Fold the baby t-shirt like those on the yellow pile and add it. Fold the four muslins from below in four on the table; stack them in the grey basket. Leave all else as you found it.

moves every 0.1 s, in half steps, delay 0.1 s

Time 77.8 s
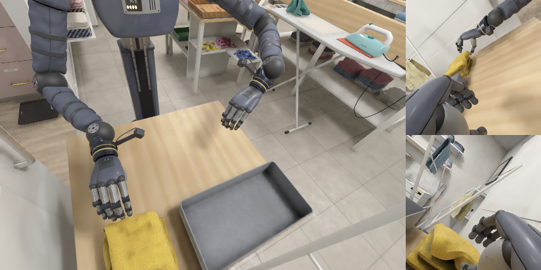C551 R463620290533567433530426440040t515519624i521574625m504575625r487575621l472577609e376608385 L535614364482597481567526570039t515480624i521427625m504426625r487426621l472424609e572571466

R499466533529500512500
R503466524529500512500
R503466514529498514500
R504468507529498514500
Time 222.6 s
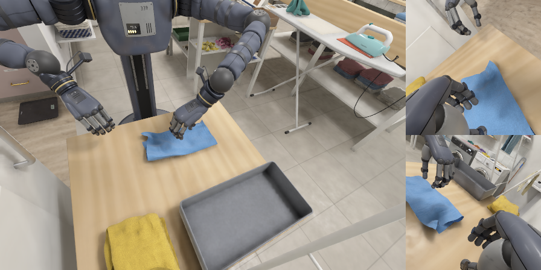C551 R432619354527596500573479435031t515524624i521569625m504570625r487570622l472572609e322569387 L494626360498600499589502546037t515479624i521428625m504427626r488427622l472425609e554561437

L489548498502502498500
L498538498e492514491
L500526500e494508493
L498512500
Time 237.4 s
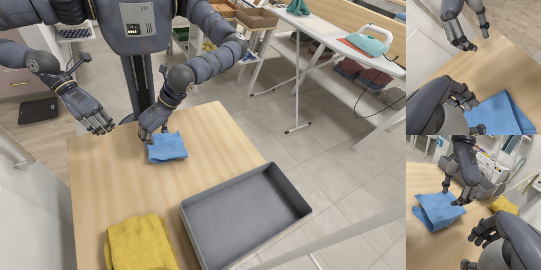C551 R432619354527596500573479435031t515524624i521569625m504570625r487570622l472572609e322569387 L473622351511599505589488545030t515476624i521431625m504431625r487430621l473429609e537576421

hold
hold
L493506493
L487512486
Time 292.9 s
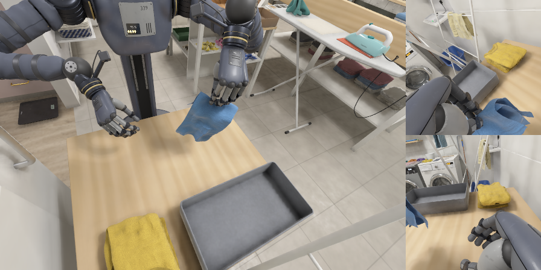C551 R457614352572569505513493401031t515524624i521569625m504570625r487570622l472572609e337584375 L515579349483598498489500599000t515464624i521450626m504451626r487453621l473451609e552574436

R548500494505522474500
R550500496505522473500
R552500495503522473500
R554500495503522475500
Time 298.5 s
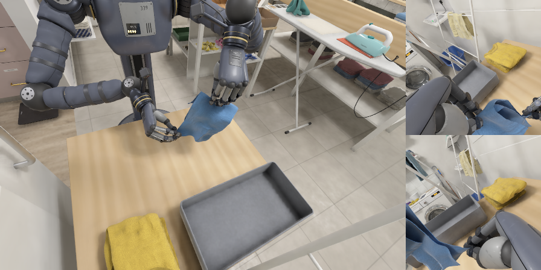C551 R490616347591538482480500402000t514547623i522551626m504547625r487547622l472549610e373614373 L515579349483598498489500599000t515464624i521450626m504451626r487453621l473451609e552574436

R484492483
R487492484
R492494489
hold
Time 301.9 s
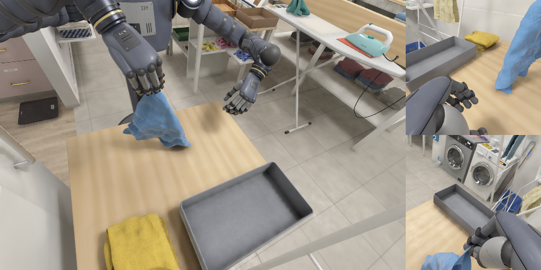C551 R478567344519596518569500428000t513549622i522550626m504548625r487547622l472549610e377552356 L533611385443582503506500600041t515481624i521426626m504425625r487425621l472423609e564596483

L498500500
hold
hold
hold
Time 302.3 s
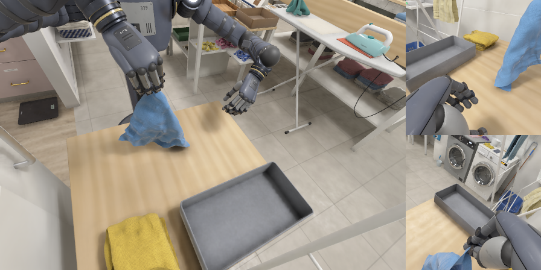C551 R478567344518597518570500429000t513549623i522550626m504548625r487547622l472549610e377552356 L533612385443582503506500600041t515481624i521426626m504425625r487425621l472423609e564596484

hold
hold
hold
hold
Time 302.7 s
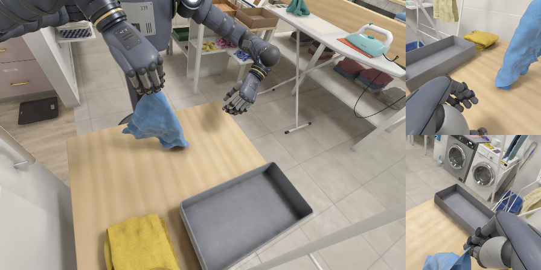C551 R478567344519597518570500428000t513549623i522550626m504548625r487547622l472549610e377552356 L533612385443582503506500600041t515481624i521426626m504425625r487425621l472423609e564596484

hold
hold
hold
hold
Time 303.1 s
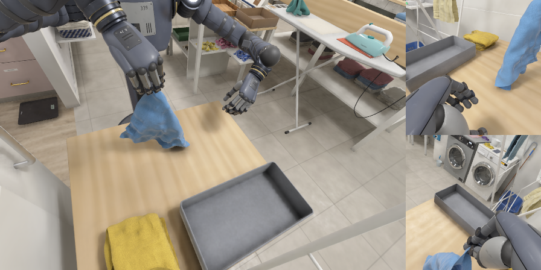C551 R478567344519597518570500428000t513549623i522550626m504548625r487547622l472549610e377552356 L533612385443582503506500600041t515481624i521426626m504425625r487425621l472423609e564596484

hold
hold
hold
hold
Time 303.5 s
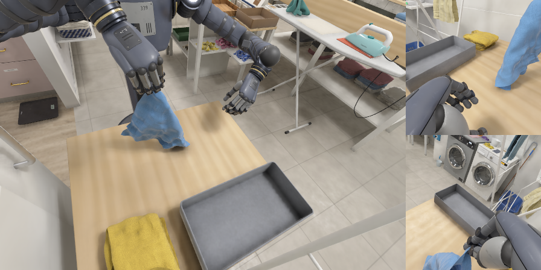C551 R478567344519597518570500428000t513549623i522550626m504548625r487547622l472549610e377552356 L533612385443582503506500600041t515481624i521426626m504425625r487425621l472423609e564596484

hold
hold
hold
hold
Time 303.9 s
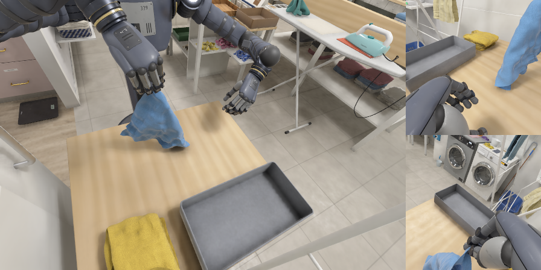C551 R478567344519597518570500428000t513549623i522550626m504548625r487547622l472549610e377552356 L533612385443582503506500600041t515481624i521426626m504425625r487425621l472423609e564596484

hold
hold
hold
hold
hold
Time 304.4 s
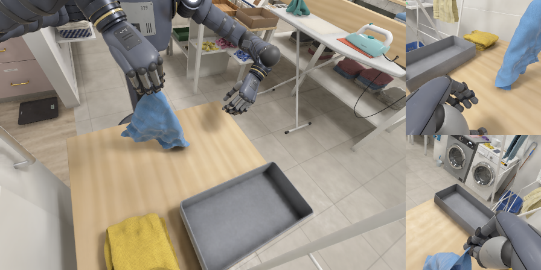C551 R478567344519597518570500428000t513549623i522550626m504548625r487547622l472549610e377552356 L533612385443582503506500600041t515481624i521426626m504425625r487425621l472423609e564596484

hold
hold
R498496500500506500500 L496498503501494504500
R496490499498516502500 L489496506499488506500
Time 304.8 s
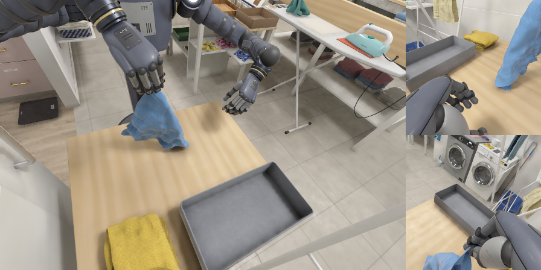C551 R478567344519597518570500428000t513549623i522550626m504548625r487547622l472549610e377552356 L533612385443582503506500600041t515481624i521426626m504425625r487425621l472423609e564596484

R493484497498526502500 L482494512498480509500
R492480500498532502500 L479492517498474511500
R492480500498536502500 L477492517497472513500
R491480498498536502500 L474492513497472513500
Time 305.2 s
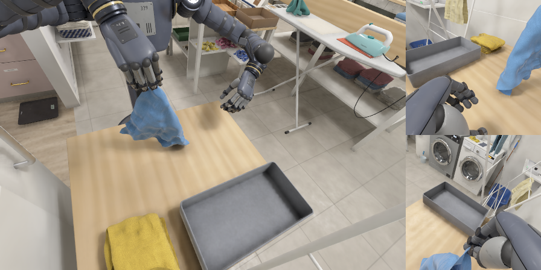C551 R477564343520597514557500418000t514549623i522550626m504548625r487547622l472549610e378548356 L530611387438578494492501600041t515481624i521426626m504425625r487425621l472423609e564595491

R491482498498536502500e511468506 L474492512499472513500
R491482498498536502500 L475492509498472511500
R493484497498536502500 L473494508496472511500
R493486497499536504500 L473494506497472513500
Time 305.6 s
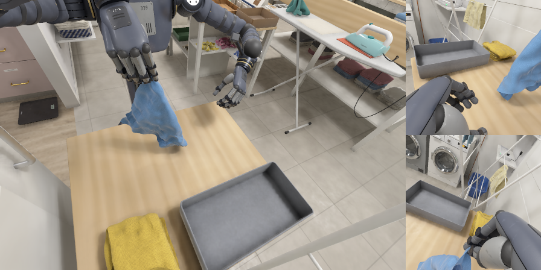C551 R475560342522597508533500405000t514549623i522550626m504548625r487547622l472549610e380542357 L524609389434573479471502596041t515481624i521426626m504425625r487425621l472423609e564593499

R494488499501536504500 L474496503497472513500
R496488499498536502500 L476496501497472513500
R496490499498536502500 L475496499496474511500
R496490499500536502500e523466512 L474496495496476509500
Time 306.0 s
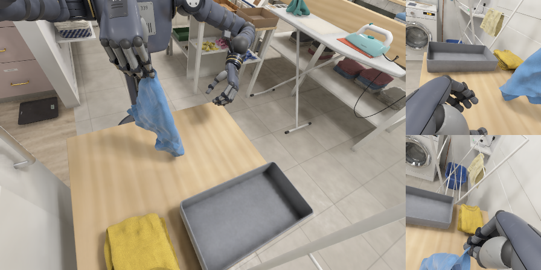C551 R474557342521598501506500400000t514548623i522551626m504548625r487547622l472549610e386537358 L519607389434566463452501588041t515481624i521426626m504425625r487425621l472423609e563593504

R496492499500534502500e520454518 L474496493495476507500
R496490499500536502500e521452520 L474496493495478505500
R496492501500536502500e525456521 L472496493495478505500
R498492500500536502500e525458521 L472496493495478505500
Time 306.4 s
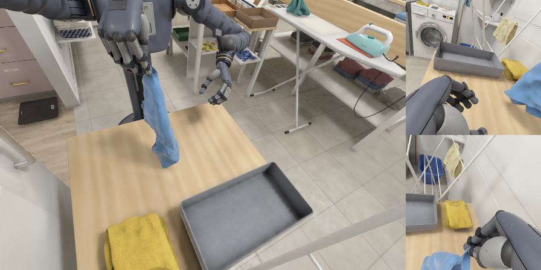C551 R473555341519598496480500402000t514548623i522551626m504548625r487547622l472549610e391529362 L514606387438561450438501578041t515481624i521426626m504425625r487425621l472423609e560602501

R496494499500536502500e527462523 L472496492495478505500
R498494498500536502500e528462525 L469496490495478505500
R498494498500536502500e530466525 L469498490495478505500
R498494500500536502500e530466527 L469498490495478505500
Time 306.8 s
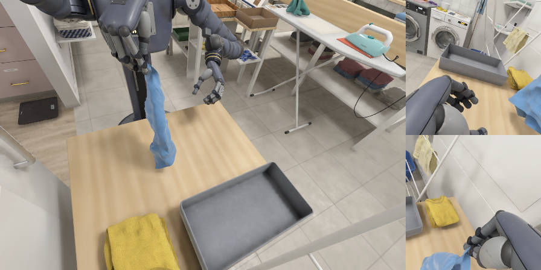C551 R472554341517598491454500411000t514548623i522551626m504548625r487547622l472549610e396520367 L508605385445556438425501567041t515481624i521426626m504425625r487425621l472423609e552615494

R498496500500536502500e532470526 L467500488495478505500
R498496500500534502500e532474524 L469498486495480505500
R498498500502526500500e525480521 L475498489496484503500
R500500500500518500500 L482500491498488502500
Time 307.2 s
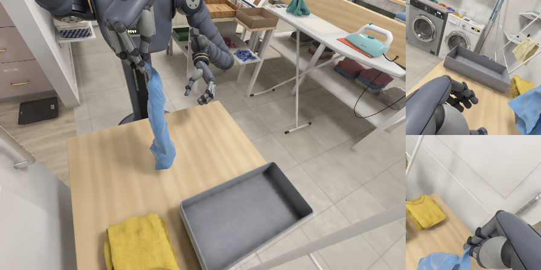C551 R472553341513598488433500426000t514548623i522551626m504548625r487547622l472549610e403514372 L501605382454551428416500554041t515481624i521426626m504425625r487425621l472423609e541626485

R500500500500510500500
hold
hold
hold
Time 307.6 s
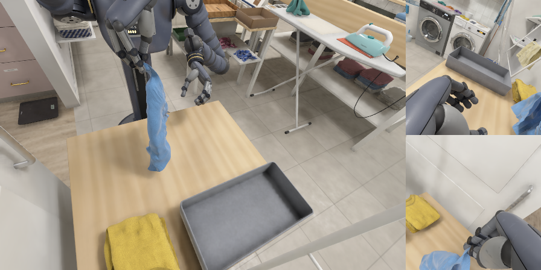C551 R472553340512598487426500432000t514548623i522551626m504548625r487547622l472549610e405513374 L499605381457550425413499549041t515481624i521426626m504425625r487425621l472423609e537630481

hold
hold
hold
hold
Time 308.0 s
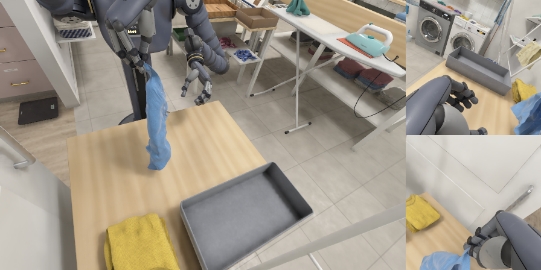C551 R472553340512598487426500432000t514548623i522551626m504548625r487547622l472549610e405513374 L499605381457550425413499549041t515481624i521426626m504425625r487425621l472423609e537630481

hold
hold
hold
hold
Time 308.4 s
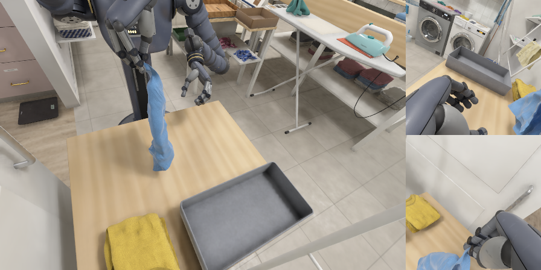C551 R472553341512598487426500432000t514548623i522551626m504548625r487547622l472549610e405513374 L499605381457550425413499549041t515481624i521426626m504425625r487425621l472423609e537630481

hold
hold
hold
hold
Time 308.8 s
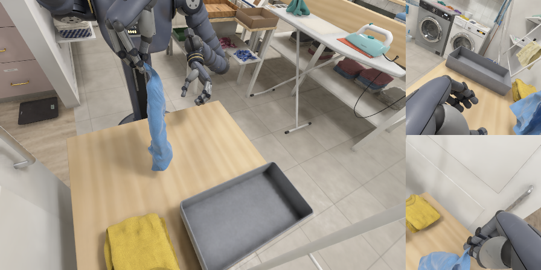C551 R472553340512598487426500432000t514548623i522551626m504548625r487547622l472549610e405513374 L499605381457550425413499549041t515481624i521426626m504425625r487425621l472423609e537630481

hold
hold
hold
hold
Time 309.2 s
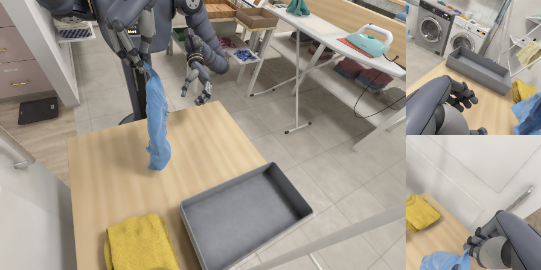C551 R472553340512598487426500432000t514549623i522551626m504548625r487547622l472549610e405513374 L499605381457550425413499549041t515481624i521426626m504425625r487425621l472423609e537629481

hold
hold
hold
hold
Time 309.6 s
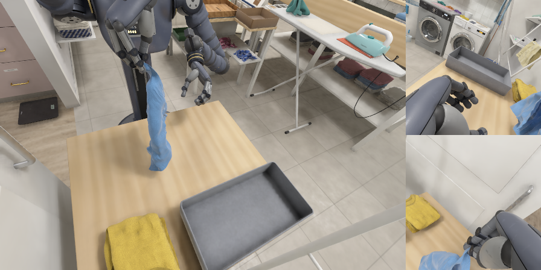C551 R472553340512598487426500432000t514548623i522551626m504548625r487547622l472549610e405513374 L499605381457550425413499549041t515481624i521426626m504425625r487425621l472423609e537630481

hold
hold
hold
hold
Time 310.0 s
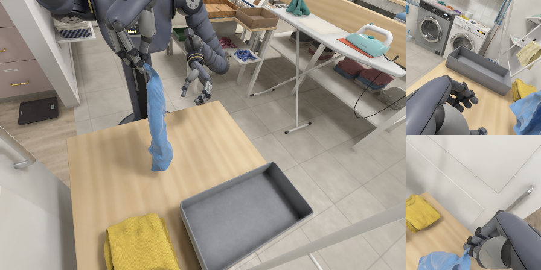C551 R472553340512598487426500432000t514548623i522551626m504548625r487547622l472549610e405513374 L499605381457550425413499549041t515481624i521426626m504425625r487425621l472423609e537630481

hold
L487496495t500498500i500502500r500504500l500504500e495500487
L474494485t501489499i500506499m500503500e485506468
L464492473t500496500i500504500r500502500e471512451
L456494464t500492498i500505499r500501500e463514440
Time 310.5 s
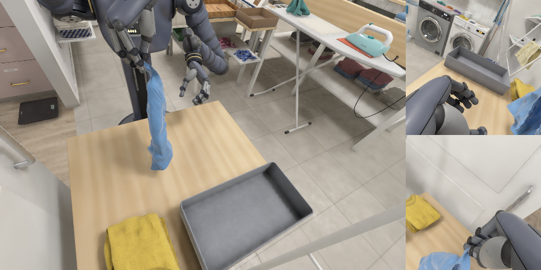C551 R472553341512598487426500432000t514548623i522551626m504548625r487547622l472549610e405513374 L497604379457550425413500549037t515478624i521428625m504426625r487428621l472426609e536630478

L453494461t501483496i500510498m500506499e461510439
L455496460t500503501i500499500m500502500e464508442
L461500461
L465504460t499511502
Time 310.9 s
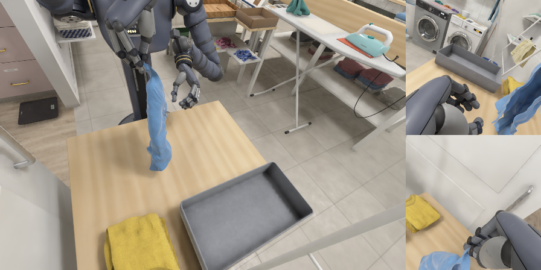C551 R471553340512598487426500432000t514549623i522551626m504548625r487547622l472549610e405513374 L487603371457550425413499549018t516466622i521436624m504431625r487429621l472427609e528632465

L469514457498500500500
L473524459
L481526467
L489520478
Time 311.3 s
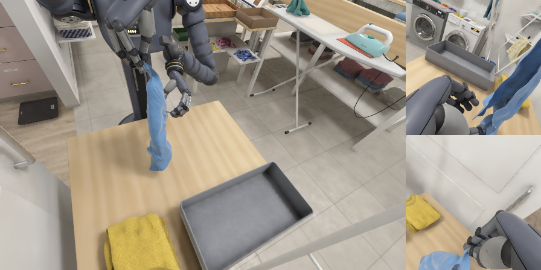C551 R471553340512598487426500432000t514549623i522551626m504548625r487547622l472549610e405513374 L481605363457550425413500549032t515477624i521430625m504430625r487429621l472427609e521633458

L496510489
Le505496497
hold
L500500500
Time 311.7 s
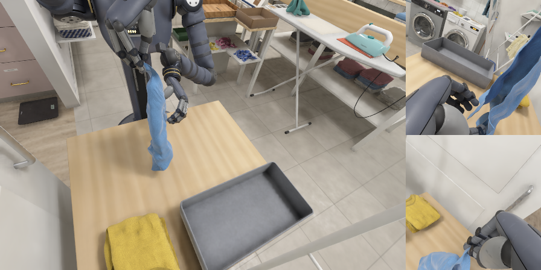C551 R472553340512598487426500432000t514549623i522551626m504548625r487547622l472549610e405513374 L479609359457550425413500549032t515477624i521430625m504430625r487429621l472427609e520633457

hold
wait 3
L502500502t500495500i500504500m500505500r500505500l500505500
L503500504
L505502503t500495500i500505500m500505500r500505500l500505500
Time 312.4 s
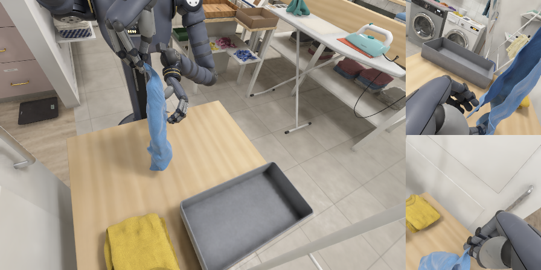C551 R472553340512598487426500432000t514549623i522551626m504548625r487547622l472549610e405513374 L479609359457550425413500549028t515474624i521432625m504433625r487432621l472430609e520633457

L505502503t500496500i500505500m500505500r500505500l500505500
Lt500496500i500505500m500505500r500504500l500505500
Lt500496500i500505500m500505500r500505500l500505500
Lt500496500i500505500m500505500r500505500l500505500
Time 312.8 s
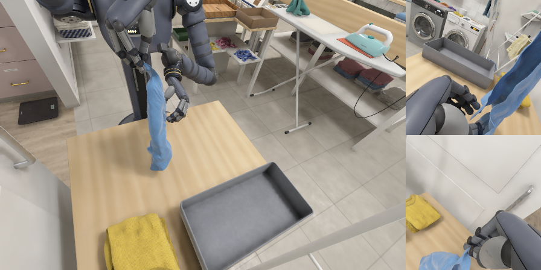C551 R472553340512598487426500432000t514549623i522551626m504548625r487547622l472549610e405513374 L480609360457550425413500549016t515469624i521438625m504439625r487438621l472436609e521633458

Lt500496500i500505500m500505500r500505500l500505500
Lt500496500i500505500m500505500r500505500l501505500
Lt500496500i500505500m500505500r500505500l501505500
Lt500496500i500505500m500505500r500505500l500505500
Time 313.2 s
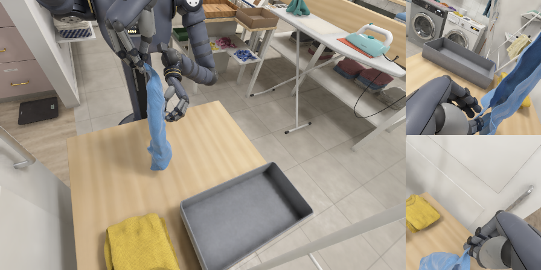C551 R472553340512598487426500432000t514549623i522551626m504548625r487547622l472549610e405513374 L480609360457550425413500549005t515464624i521444626m504445625r487444621l472442609e521633458

Lt500496500i500506500m500505500r500505500l500505500
Lt500495500i500506499m500505500r500505500l500505500
Lt500494500i500506499m500505500r500505500l500505500
Lt500493499
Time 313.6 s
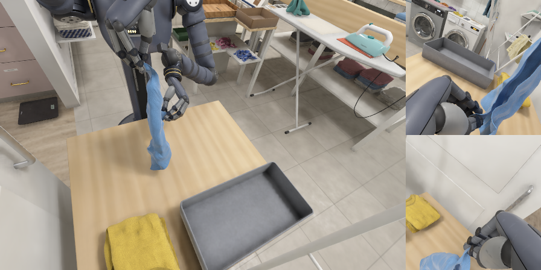C551 R472553340512598487426500432000t514549623i522551626m504548625r487547622l472549610e405513374 L480609360457550425413500549000t515462625i522448626m504451626r487450622l472449609e521633458

Lt500492499
Lt501486495i499508497m500503498
Lt503471487i498516493m501507496
R498500502500496500500e495492505 L503498504502502498500t506458476i496523488m501511493
R495504505500490500500e485488505 L510498510505506495500t508456474i498525487
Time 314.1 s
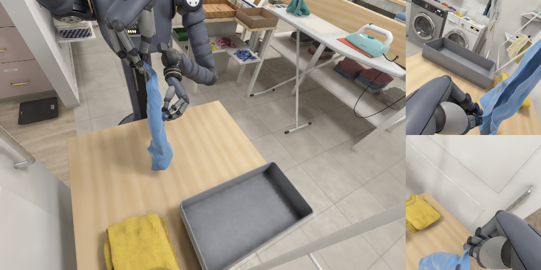C551 R472553340512598487426500432000t514549623i522551626m504548625r487547622l472549610e405513374 L480609360457550425413500549000t513460625i520450625m504454625r487453622l472451609e521633458

R492508510500480500500e472490502 L520494518511510494500
R489512515500472500500 L530488527514514491500t507460476
R487512517500466500500 L535484530516518489500
R487514517500464500500 L537484529518520486500
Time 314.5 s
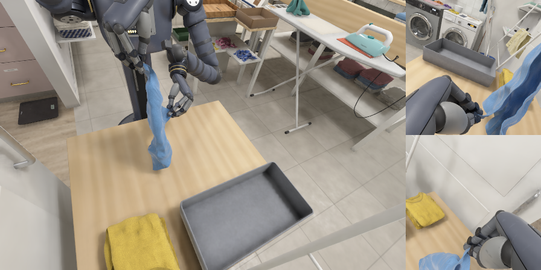C551 R470555342513598489436500423000t514549623i522550626m504548625r487547622l472549610e400511374 L484608363455557431417500555000t514456624i521450625m504453625r487453622l472451609e527630459

R487514517500464500500i496476488 L537480529518520486500
R485514517502464500500 L539476531518518486500m501512493
R485516517502464500500 L539472531516518487500e553454501
R487514517500464500500 L539468529515520485500e556450503
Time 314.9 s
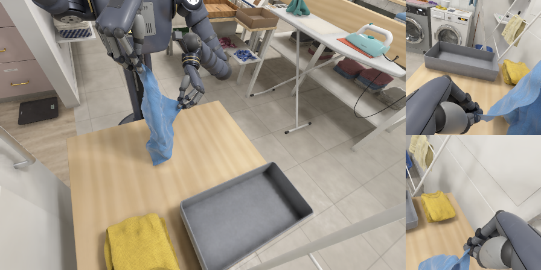C551 R468557346516598492456500410000t513549623i522549625m504548625r487547622l472549610e389513371 L491605370452568444424500565000t513455624i521450625m504453626r487453622l472451609e538623460

R487514517500464500500 L540466526515520485500
R487514515500466500500 L538464527515518485500
R487514515500466500500e454514497 L533460524515518483500
R487514517500464500500 L531456520513518483500
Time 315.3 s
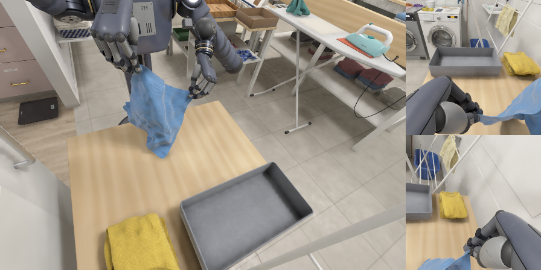C551 R465561350517598497485500401000t513550622i522548625m504548625r487547622l472549610e379516369 L500598377454580461435500576000t513454624i521450625m504453626r487453622l472451609e549612460

R485514517500464500500 L526452519513520483500
R487514517502464500500 L522450518512520481500e529440482
R487516515502464500500 L519450514510518482500e532428485
R487514517500464500500 L513452512510518482500e532422487
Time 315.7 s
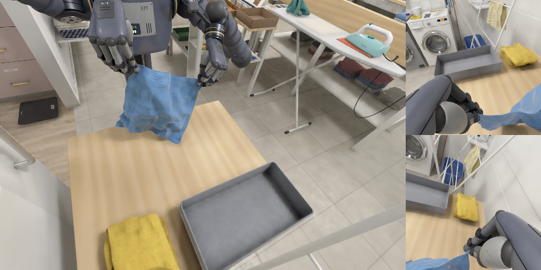C551 R462564354517598502511500401000t513550622i522548625m504549626r487547622l472549610e370520368 L506588382461588475447501585000t513454623i522450625m504453626r487453622l472451609e555601456

R487514517500464500500 L506454511510518482500e526422487
R487514517500464500500 L502456510510518482500e520424486
R487514517500464500500 L500458508508520480500e516428489
R487514517502464500500 L497460507508520480500e512430489
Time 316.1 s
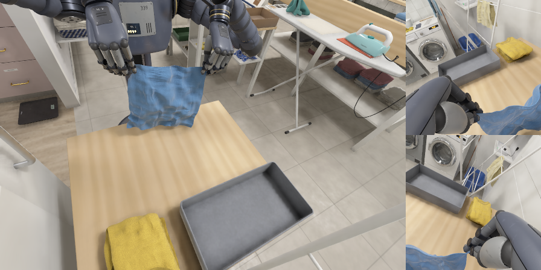C551 R459567357516599506538500407000t513550622i522547625m504549626r487547622l472549610e361526368 L508578385471595487459500591000t513454623i522450625m504453626r487453622l472451609e561584453

R491514514502470500500 L497466507507516482500e506440491
R492510510500476498500 L497474505505512487500e505454495
R495506507500486500500 L498486502503508493500e502474498
R499502504500494500500 L500494500
